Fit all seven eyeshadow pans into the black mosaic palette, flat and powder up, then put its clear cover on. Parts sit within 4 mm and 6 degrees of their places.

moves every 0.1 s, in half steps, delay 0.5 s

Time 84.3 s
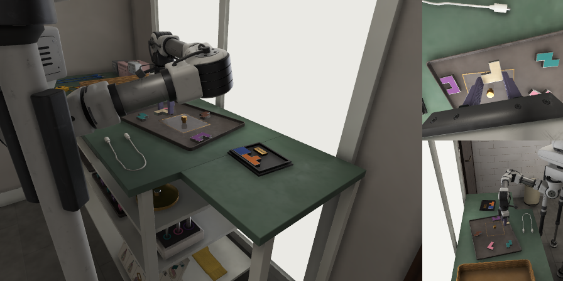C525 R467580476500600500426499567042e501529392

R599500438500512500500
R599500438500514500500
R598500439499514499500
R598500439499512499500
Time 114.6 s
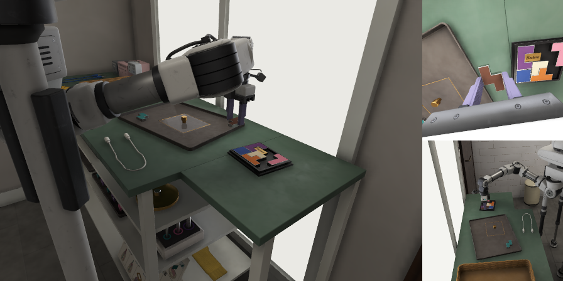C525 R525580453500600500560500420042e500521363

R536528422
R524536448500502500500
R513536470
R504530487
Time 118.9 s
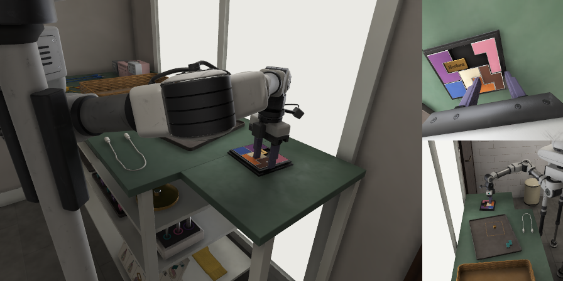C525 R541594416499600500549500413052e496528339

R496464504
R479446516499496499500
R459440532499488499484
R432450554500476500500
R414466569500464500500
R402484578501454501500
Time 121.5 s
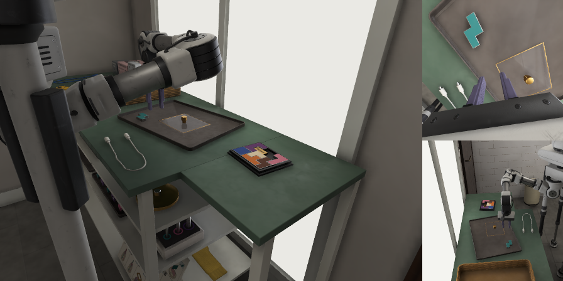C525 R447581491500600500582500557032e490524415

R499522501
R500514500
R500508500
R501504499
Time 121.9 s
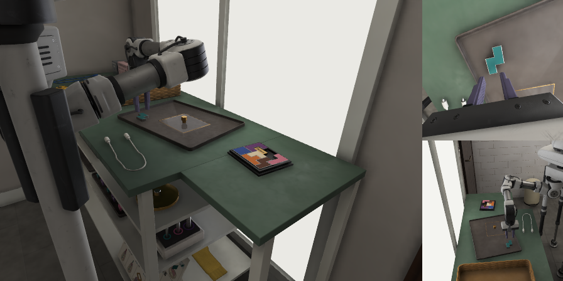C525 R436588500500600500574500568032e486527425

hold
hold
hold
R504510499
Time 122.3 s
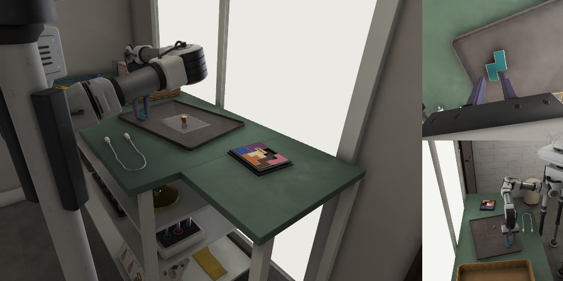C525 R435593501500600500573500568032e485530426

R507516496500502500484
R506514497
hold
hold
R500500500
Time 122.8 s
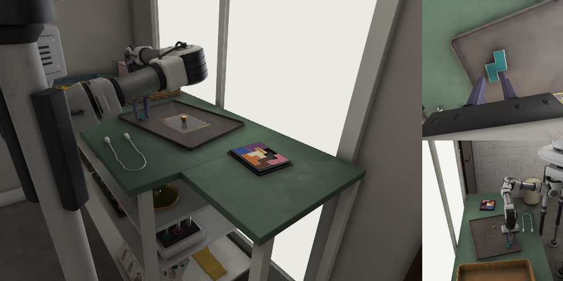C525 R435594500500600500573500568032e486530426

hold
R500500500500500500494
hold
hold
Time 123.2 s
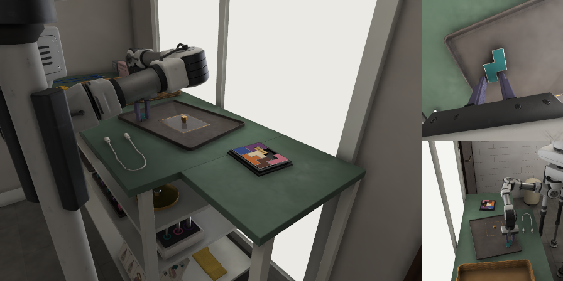C525 R436596500500600500574500567021e486531425

R500482500
R504462499500502500500
R521442490500510500500
R542434477500522500500
R564444465500540500500
R575462456500556500500e533478431
R578480456500566500500
R575490459500568500500
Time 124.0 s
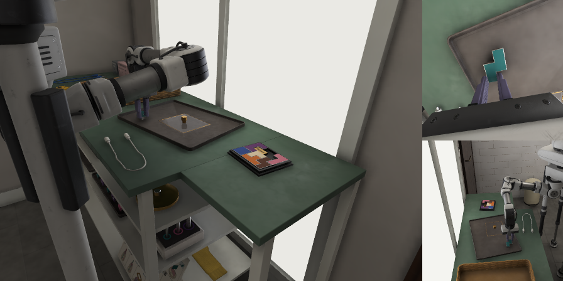C525 R436592500500600500574500567020e486529425

R571496461499566499500
R569500459499566499500
R571502461500568500500
R572500462500568500500e520506441
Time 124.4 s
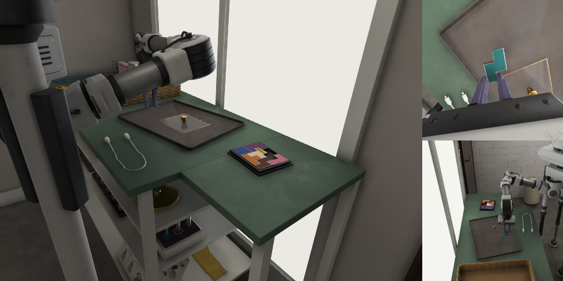C525 R450581492500600500592500540020e493523410

R571500461500566500500e521522445
R571500461499566499500e517514446
R571500461499566499500
R571500461499568499500
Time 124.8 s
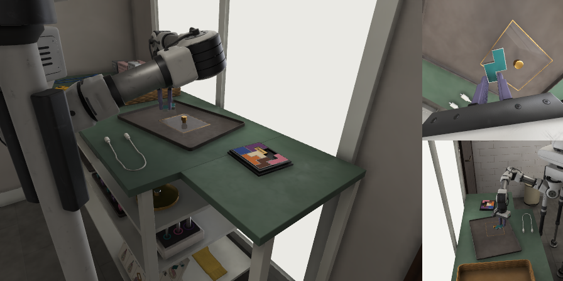C525 R465580484500600500600500493020e496519397

R571500461500568500500
R571500461500566500500
R571500461500566500500
R569500462499566499500e504508459
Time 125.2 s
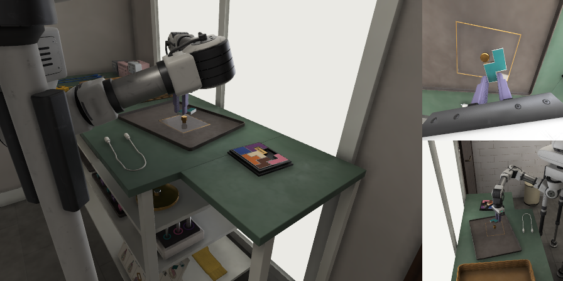C525 R479580476500600500585500448020e500521386

R569500462499568499500e507522459
R572500462500568500500e504516462
R571500461500566500500e499500465
R571500461499566499500e496492467
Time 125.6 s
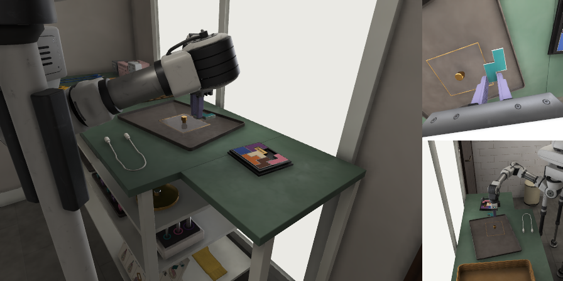C525 R492580468500600500556500417020e500520378

R571500461499566499500
R571500461499568499500
R571500461501568499500
R571500461501566499500
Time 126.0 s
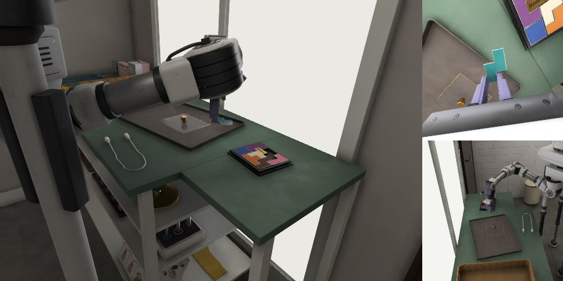C525 R509580459500600500506500400020e501522368

R574504461500566500500
R575508459499564499500
R576518458499556499500
R572526459500542500500
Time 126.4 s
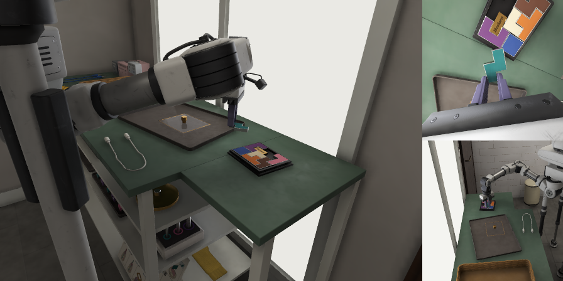C525 R523580451500600500459500409020e500520363

R552536470500524500500
R531538483499510499500
R513532493
R504522499
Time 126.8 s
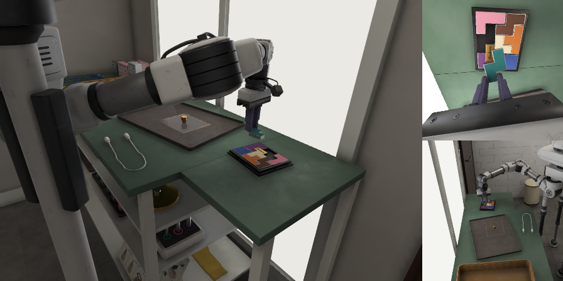C525 R538581443500600500422500437020e499520361

R500514500500500500500
R499508501
hold
hold
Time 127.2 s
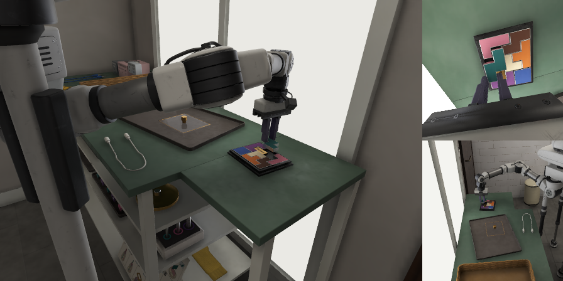C525 R548588437500600500413500450020e501524361

R500500500
hold
hold
hold
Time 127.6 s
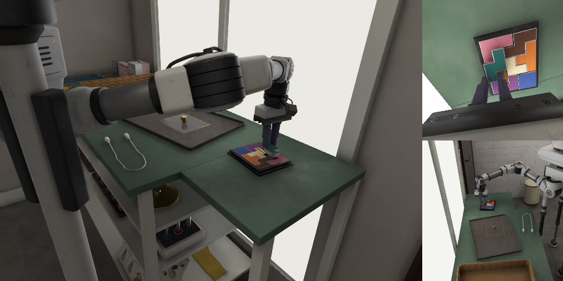C525 R548591437500600499413500450020e501525360

hold
hold
R499504501503500500500
R497506503
R499506501
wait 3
R499500499
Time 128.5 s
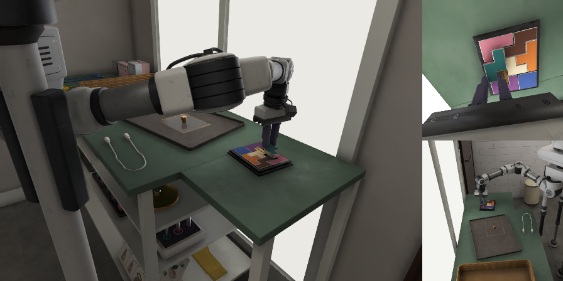C525 R548592437500600501413500450020e501526360

hold
hold
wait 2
R500504500
R500508500
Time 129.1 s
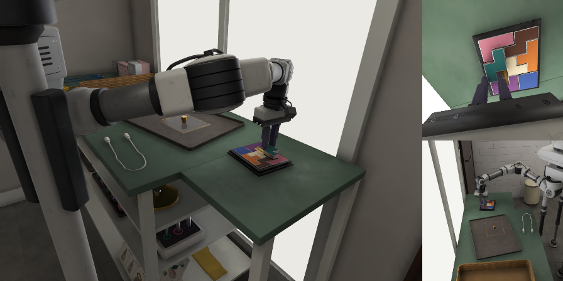C525 R548592437500600501413500450020e501526360

R500510500
R500508500
hold
R500502500
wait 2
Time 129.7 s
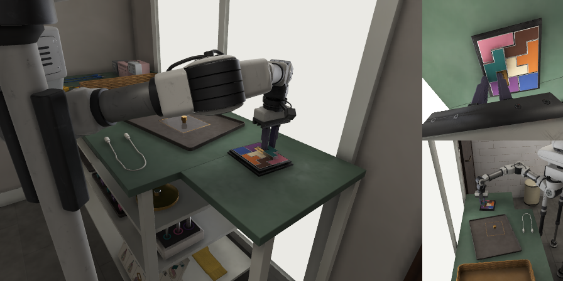C525 R548593437500600501413500450020e501526360

hold
R500502500
R500506500500500500510
R500506500500500500507
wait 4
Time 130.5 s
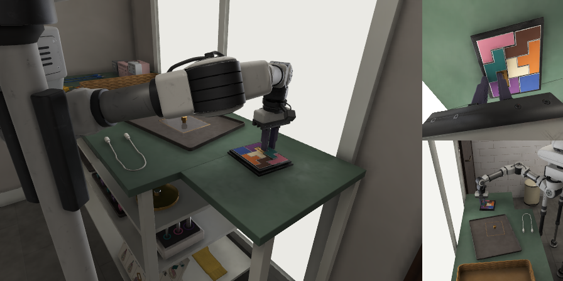C525 R548594437500600501413500450020e501527360

hold
hold
R499484501
R496464504
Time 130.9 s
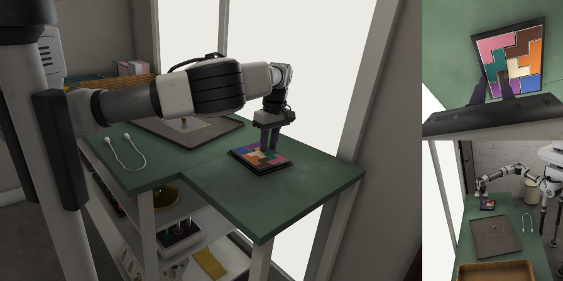C525 R548595437500600501413500450027e501527360

R483444514500498500500
R462438527500494500511
R439446544500486500500
R422464555500480500500
R414482563499478501500e500492528
R409492565499476501500e501496535
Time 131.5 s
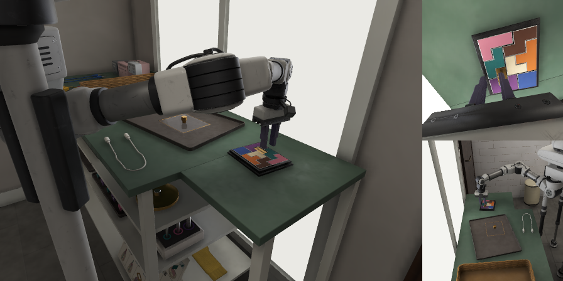C525 R546589438500600501414500450027e501524360

R409498565500476500500e506510537
R409498565500476500500e508518542
R409500565500478500500e508520548
R409502565500478500500e503508554
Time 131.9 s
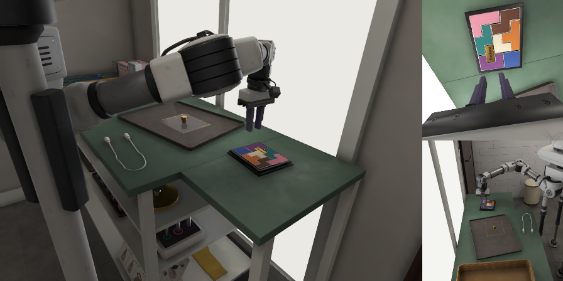C525 R532580449500600501420501439027e499519364

R409500565500476500500
R409500565500476500500
R409502565500476500500
R412504562499478501500
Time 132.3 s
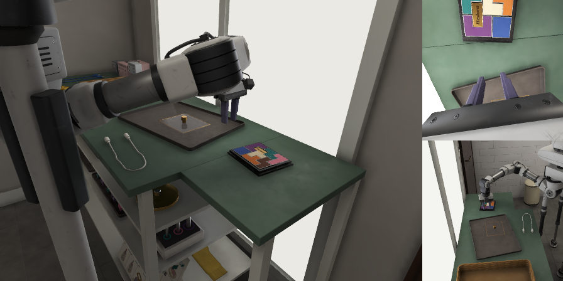C525 R513580463500600500432500427038e501521373

R419508558500482503500
R428512552501486501500
R446516539
R462518527500496500500
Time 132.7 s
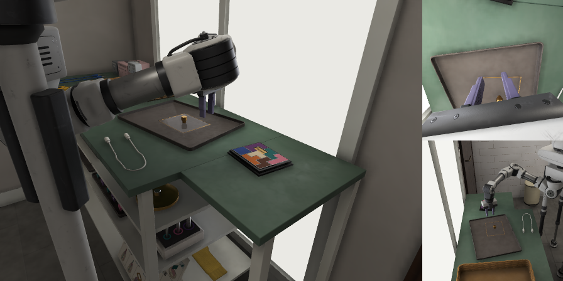C525 R497580474501600500443500418038e500521382

R480518514
R490516507
R497512503
R500508500
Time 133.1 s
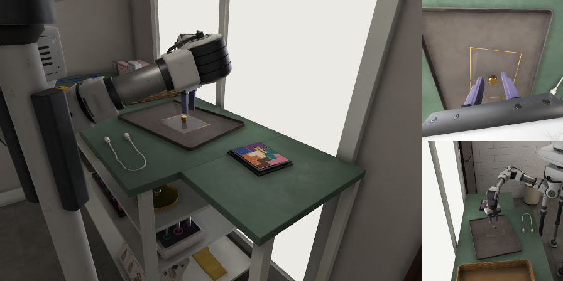C525 R479583487500600500454500411038e497522398

hold
R501502499
hold
hold
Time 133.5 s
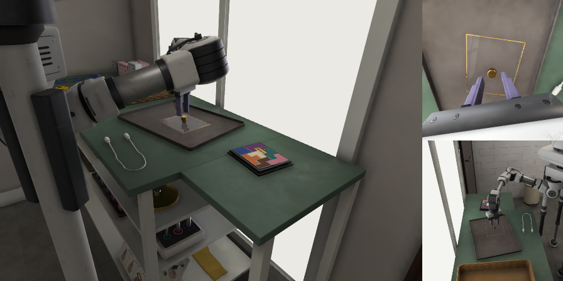C525 R477586489500600500454500411038e497523401

hold
R504510499
R508522497
R508528497
R501526499
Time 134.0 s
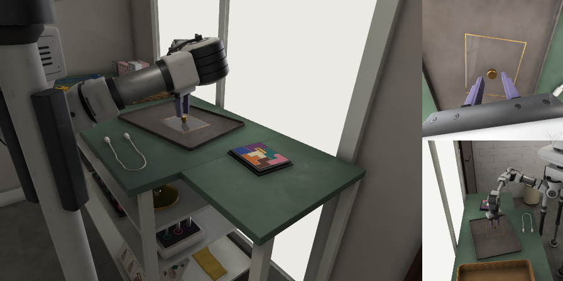C525 R477587489500600500454500411038e497523401

R499516499
hold
R500500500
R500500500500500500477
hold
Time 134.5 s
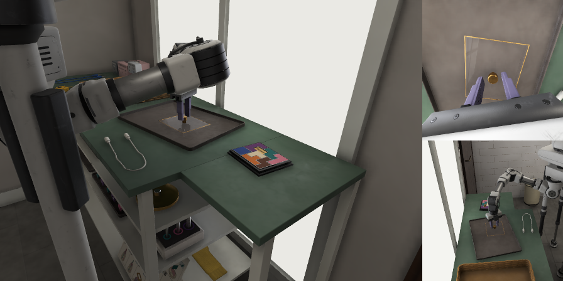C525 R478591488500600500454500411038e498526400

hold
hold
hold
hold
R500500500500500500491
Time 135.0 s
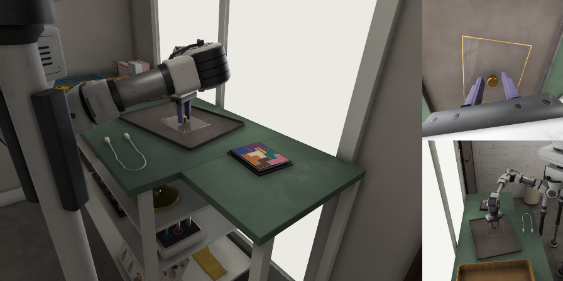C525 R478592488500600500454500411038e498526400

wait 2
R500482500
R504464499
R518444484
R537440466500504500500
R557448446501506501500
R571466432500508503500e514494424
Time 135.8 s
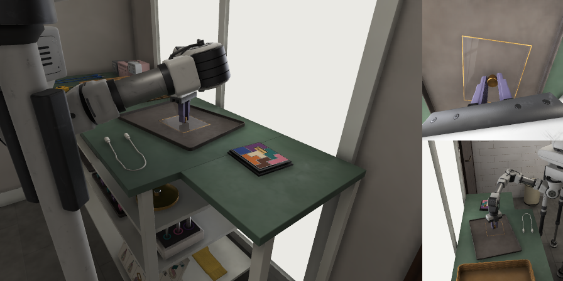C525 R478592488500600500454500411021e498526401

R581482425500508503500
R582492424499508501500
R581496425499508501500
R581498425500510503500
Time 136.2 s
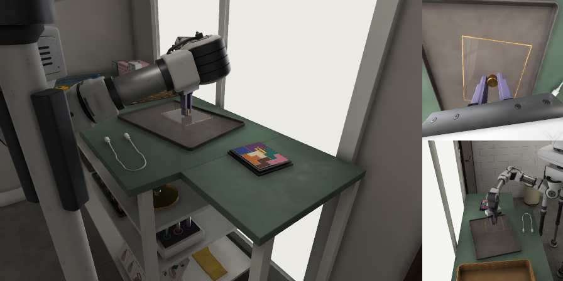C525 R483581484500600500453500412020e498520393

R582500424500510503500
R581500422500510503500
R579500424499508501500
R582500424499508501500
